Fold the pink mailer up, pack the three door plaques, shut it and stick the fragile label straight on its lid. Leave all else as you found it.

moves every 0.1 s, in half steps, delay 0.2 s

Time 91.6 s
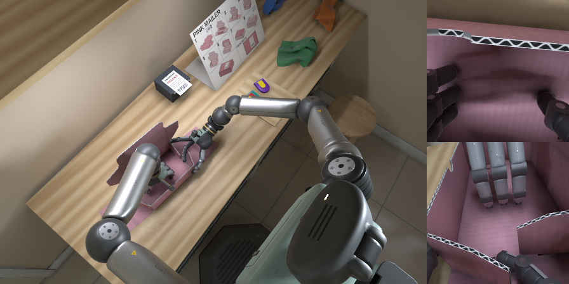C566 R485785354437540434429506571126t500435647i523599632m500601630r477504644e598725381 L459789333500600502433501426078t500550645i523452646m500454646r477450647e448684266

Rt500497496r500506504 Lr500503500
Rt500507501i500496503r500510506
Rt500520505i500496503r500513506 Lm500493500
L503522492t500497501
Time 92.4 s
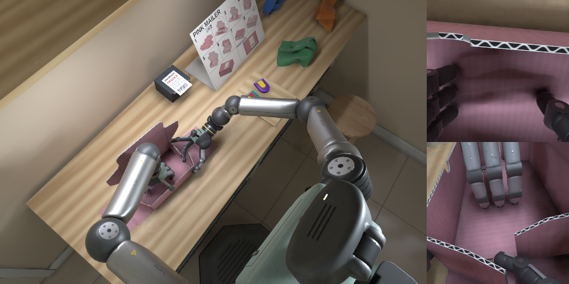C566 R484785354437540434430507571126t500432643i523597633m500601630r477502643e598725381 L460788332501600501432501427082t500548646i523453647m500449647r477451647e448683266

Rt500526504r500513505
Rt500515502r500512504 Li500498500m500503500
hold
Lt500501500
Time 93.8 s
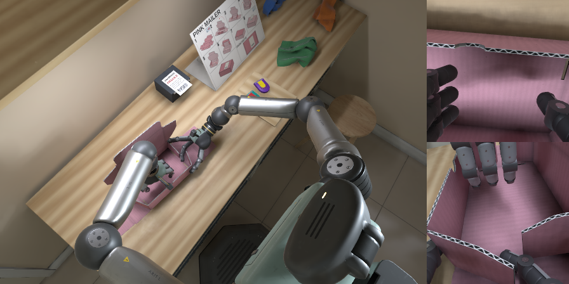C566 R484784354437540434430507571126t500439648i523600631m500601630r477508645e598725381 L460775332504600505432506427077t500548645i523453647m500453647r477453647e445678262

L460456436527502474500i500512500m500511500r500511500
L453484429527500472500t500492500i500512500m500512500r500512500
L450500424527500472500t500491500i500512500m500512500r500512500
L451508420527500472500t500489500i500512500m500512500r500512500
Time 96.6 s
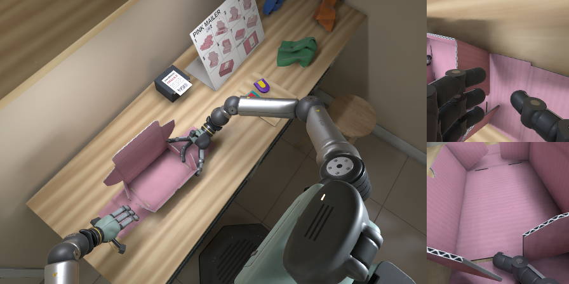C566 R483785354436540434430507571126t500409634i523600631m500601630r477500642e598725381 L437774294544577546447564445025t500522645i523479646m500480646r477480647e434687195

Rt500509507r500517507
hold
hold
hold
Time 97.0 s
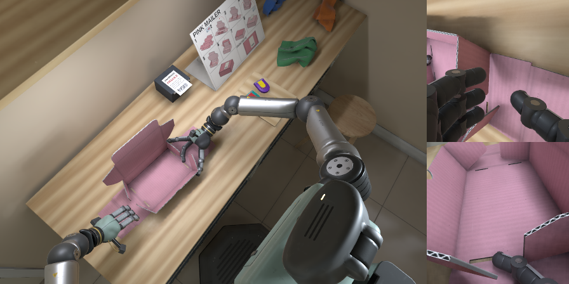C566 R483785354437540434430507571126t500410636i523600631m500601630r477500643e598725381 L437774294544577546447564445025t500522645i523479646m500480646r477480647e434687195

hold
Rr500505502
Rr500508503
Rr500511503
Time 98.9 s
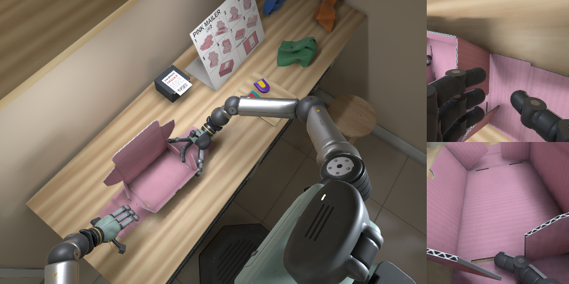C566 R483785353437540434430507571126t500411637i523601631m500601630r477502642e598725381 L437774294544577546447564445025t500522645i523479646m500480646r477480647e434687195

Rt500510505r500509505
Rt500504502r500513506
Rt501500500i500496504r500516507
Rr500518507
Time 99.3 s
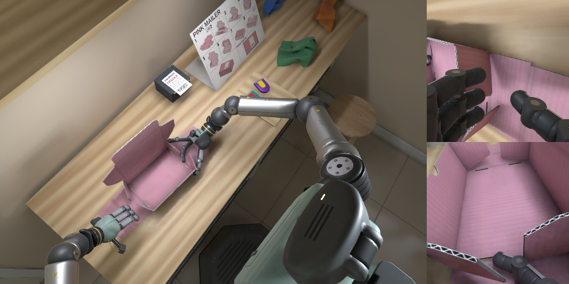C566 R483785354436540434430507571126t500420642i523600631m500601630r477500643e598725381 L437774294544577546447564445025t500522645i523479646m500480646r477480647e434687195

Rt500501500i500496503r500518507
hold
hold
Rt500510503i500495505r500504502
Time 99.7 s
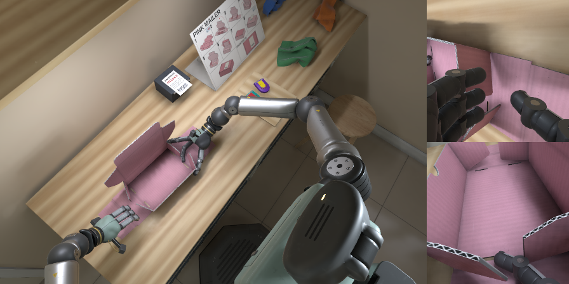C566 R483785354436540434430507571126t500420642i523599633m500601630r477502643e598725381 L437774294544577546447564445025t500522645i523479646m500480646r477480647e434687195

Rt500508502r500506502
Rt500506501r500509503
Rt500502500i500494504r500512504
Ri500494505r500515506
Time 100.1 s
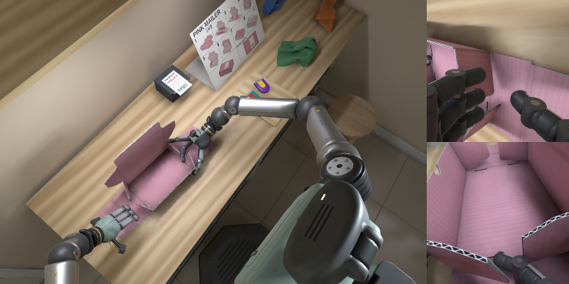C566 R483785354436540434431507572126t500425643i523598633m500601630r477501643e598725381 L437774294544577546447564445025t500522645i523479646m500480646r477480647e434687195

R504510501500500498500t501500500r500517507
Rr500518507
R502512500
hold
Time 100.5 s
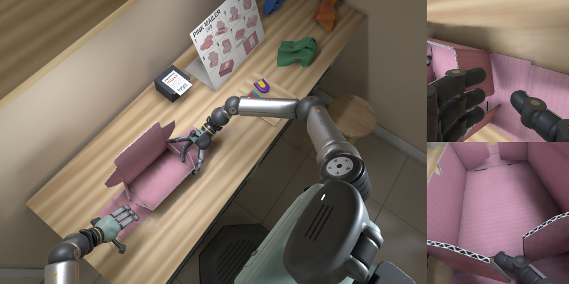C566 R483785354436540434431507572126t500425643i523598633m500601630r477502643e599725381 L437774294544577546447564445025t500522645i523479646m500480646r477480647e434687195

hold
L504532501500494500500
L509560508500490500500
L521546534
L530516562
L540502574500498500500
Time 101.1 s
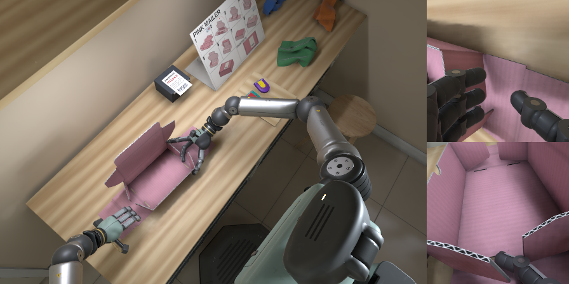C566 R483785354436540435431507572126t500425643i523598633m500601630r477502643e599725381 L438781294543577548449564443025t500522645i523479646m500480646r477480647e434691196

L545500571e495508552
L541498556e496504544
L532498538e499504532
L494498489i500498501e501498492
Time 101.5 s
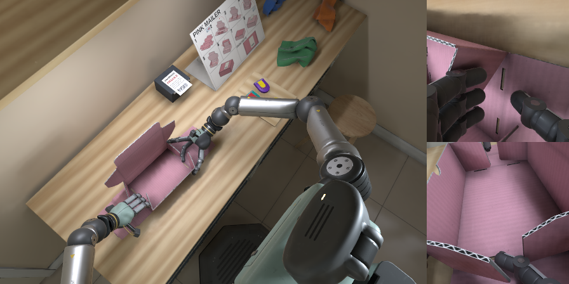C566 R483785354436540434431507572126t500425643i523598634m500601630r477502643e599725381 L446783309542576549450564442025t500522645i523481646m500480646r477480646e433694206

L454500439e503488458
L436500412
L436498422
L434500470
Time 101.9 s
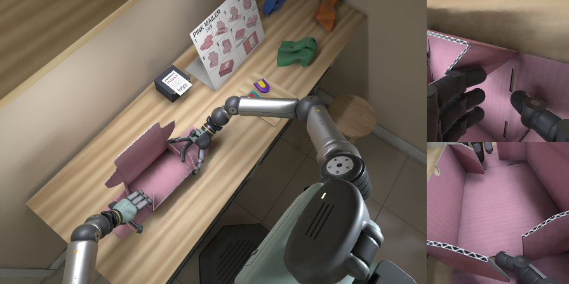C566 R483785354436540434431507572126t500425643i523597634m500601630r477503643e598725381 L445783307542577548450564442025t500522645i523480647m500480646r477480646e433693205

L432500527
L433500557
L441500559
L483500554
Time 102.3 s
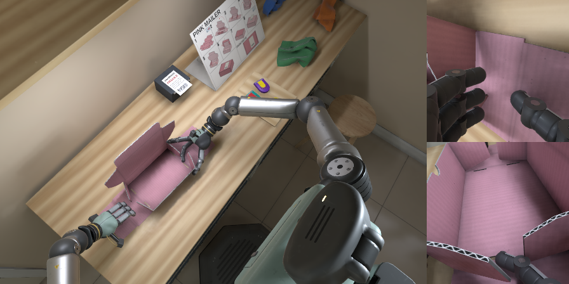C566 R483785354436540435431507572126t500425643i523598634m500601630r477503643e598725381 L430783301542576549450565442025t500522645i523479647m500480646r477480646e433692204

L532498552
L560498555e501504527
L565498558
L556500554
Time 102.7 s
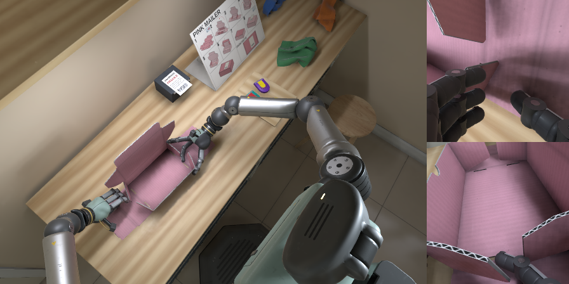C566 R483785354436540434431507572126t500424642i523598634m500601630r477503643e599725381 L426783313543576549450565442025t500522645i523479647m500480646r477480646e432693217

L542500542r500497501
Rr500503502 L493500493r500497501
Rr500504503 L451500445
Rr500506504 L424500422r500498500
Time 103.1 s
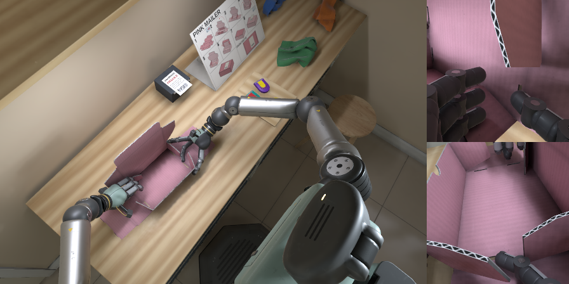C566 R483785354436540435431507572126t500424642i523598633m500601630r477503643e599725381 L437783324542577549450564442025t500522645i523479647m500480646r477481646e433695222

Rr500509505 L425496420r500499500
Rt500502501r500512506 L452480425r500501500
Rr500514506 L476468427500498500500r500501500e500472443
L488476441500488500500
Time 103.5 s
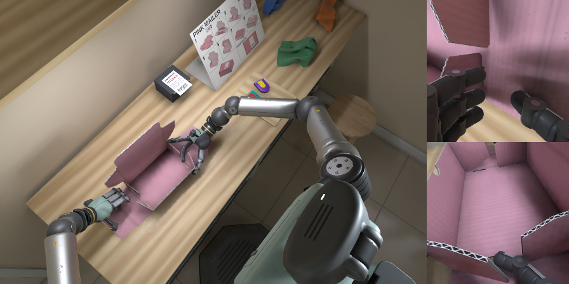C566 R483785354436540435431507572126t500424642i523597634m500601630r477501643e599725381 L424783310542576549450565442025t500522645i523479647m500480646r477479647e432693215

L489494459500474500500
L487502467500468498500
L485500469502468498500
L487502469502468500500
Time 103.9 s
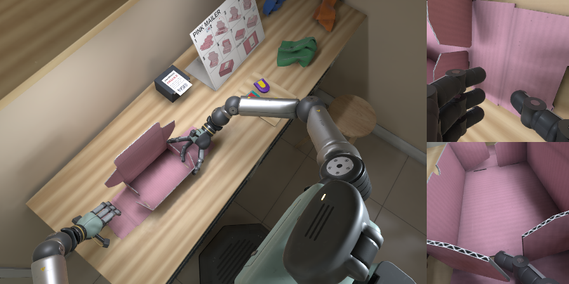C566 R483785354436540435431507572126t500425643i523597634m500601630r477502644e599725381 L420779297537576553456564437025t500522645i523479647m500480646r477479647e433690200

L487502469500468500500
L487502469500468500500
L489502470502470500500
L495500483502482500500
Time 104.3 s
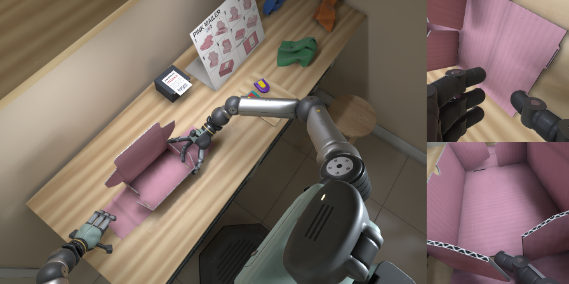C566 R483785354436540435431507572126t500425643i523597634m500601630r477502644e599725381 L416779291523576561473565429025t500522645i523479647m500480646r477479647e437692187

hold
L500498500
hold
hold
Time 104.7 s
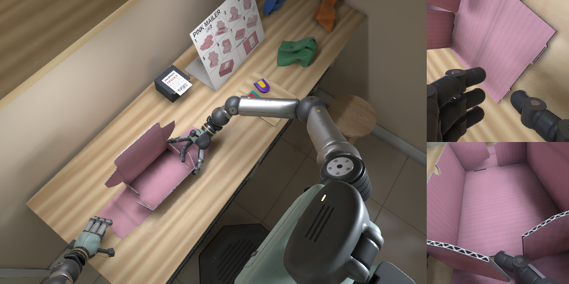C566 R483785354436540435431507572126t500425643i523597634m500601630r477502644e599725381 L414780287514575564483566427025t500522645i523479647m500480646r477479647e440692180

hold
L504500501
hold
L502498500
hold
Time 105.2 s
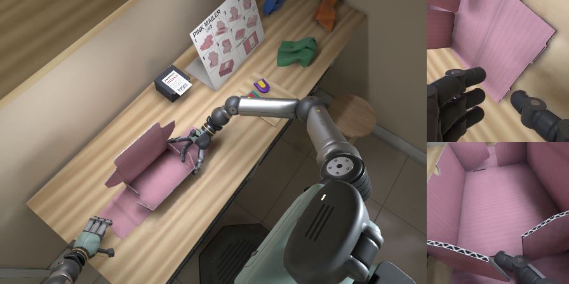C566 R483785354436540435431507572126t500425643i523597634m500601630r477502644e599725381 L414780286514575564483566427025t500522645i523479647m500480646r477479647e440692180

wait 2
Ri500503497m500502498r500505501
Ri500505496r500507502
Ri500506495r500509502
Rr500511504
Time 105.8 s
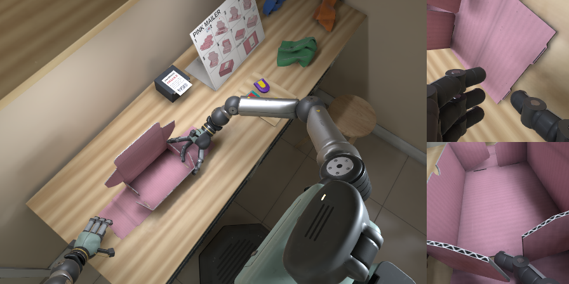C566 R483785354436540435431507572126t500425643i523598633m500602629r477502643e599725381 L414780286514575564483566427025t500522645i523479647m500480646r477479647e440692180

Rm500501500r500513506
Ri500497503r500511506
hold
hold
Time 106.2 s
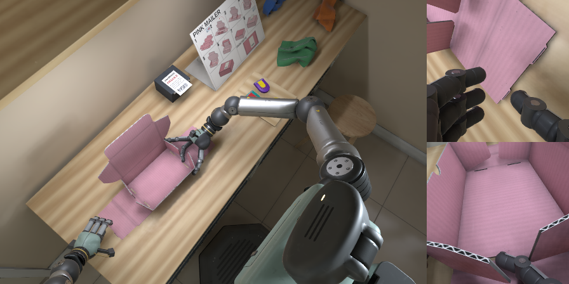C566 R483785354436540434431507572126t500425643i523604628m500604627r477503643e598725381 L414780286514575564483566427025t500522645i523479647m500480646r477479647e440692180

hold
Rt500508502i500492507r500503503
Rr500505504
Ri500491507r500506504
Ri500491508r500509505
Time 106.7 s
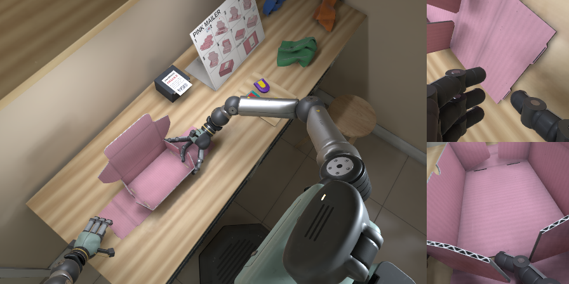C566 R483785354436540435431507572126t500427643i523602630m500604628r477502643e598725381 L414780286514575564483566427025t500522645i523479647m500480646r477479647e440692180

Rr500512506
Ri500493506r500515506
hold
hold
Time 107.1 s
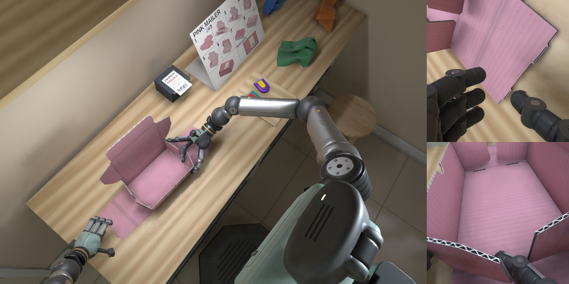C566 R483785354436540435431507572126t500430644i523600632m500604628r477502644e599725381 L414780287514575564483566427025t500522645i523479647m500480646r477479647e440692180

hold
hold
L504518499500498498500
L507536497
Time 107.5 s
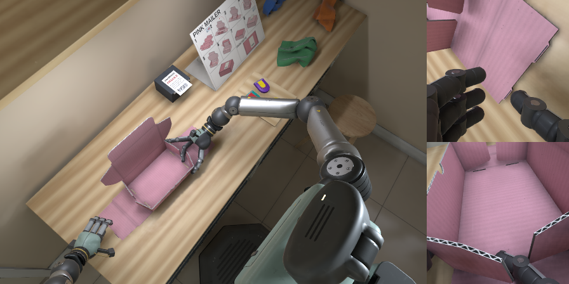C566 R483785354436540435431507572126t500431644i523599632m500604628r477502644e599725381 L414780286514575564483566427025t500522645i523479647m500480646r477479647e440692180

L506540499
L505530505
L510516510
L516506515
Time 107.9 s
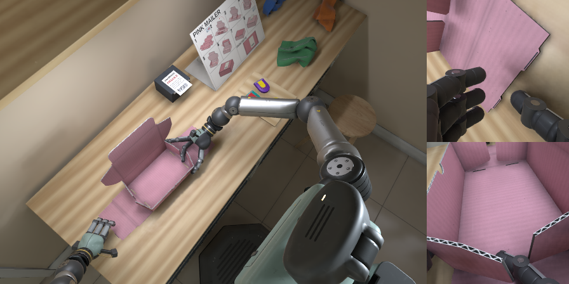C566 R483785354436540435431507572126t500431644i523599632m500604628r477503644e599725381 L415786286515575564484566427024t500522645i523479647m500480646r477479647e439694181

L517504517
L517504517t500504501
Lt500505502
L514506513
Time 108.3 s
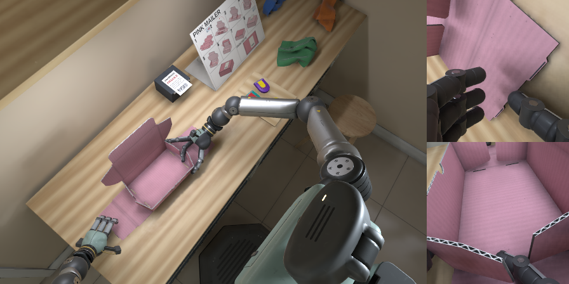C566 R483785354436540435431507572126t500431644i523599632m500604628r477503644e599725381 L417787289514575564484566426022t500520644i523479647m500480646r477479647e439696183

Lt500504502
L512506510
Lt500504502
L511506508507500493500t500504503e500502502
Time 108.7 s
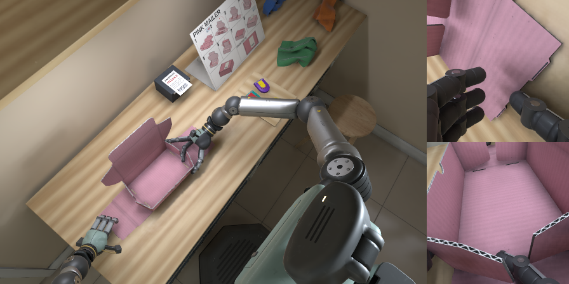C566 R483785354436540435431507572126t500431644i523599632m500604628r477503644e599725381 L417787289513576564484565426024t500521644i523479647m500480646r477479647e439695183

L508506503512500488500
L506506503515502484500t500504503
L508506503517502485500t500504502
Ri500499500r500502500 L507504505517500487500
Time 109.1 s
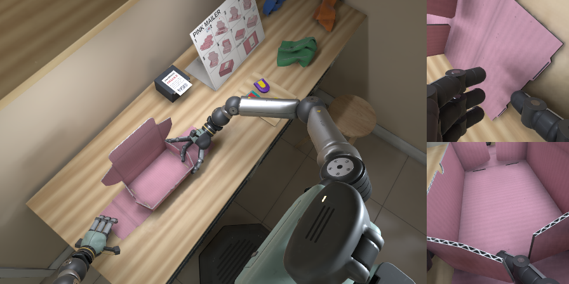C566 R484785354436540435431507572126t500431644i523599632m500604628r477503644e599725381 L417786289517572568487569429024t500522645i523479647m500480646r477479647e439695182

Rr500503500 L507504505517500487500
Ri500499501r500505500 L509502506515500486500
Rr500507502 L509500506512500488500
Ri500498502r500508503 L509500506512500490500
